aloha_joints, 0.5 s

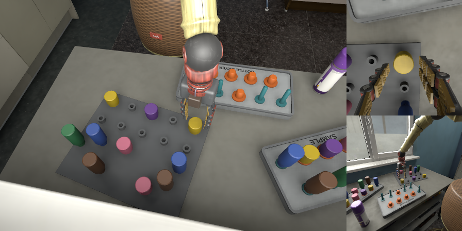R joints -30 30 33 77 0 40 29, 581 320 87, 0 0 -100, -1 100 0, 61. Torso joints 337. Base. Camera 932 406 711, -46 -22 -86, -37 93 -4
[-0.524, 0.524, 0.568, 1.347, 0.002, 0.691, 0.508, 0.46, 0.337, 0.000, 0.000, 0.000]

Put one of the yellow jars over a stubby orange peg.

[-0.521, 0.566, 0.580, 1.326, 0.002, 0.659, 0.505, 0.46, 0.337, 0.000, 0.000, 0.000]
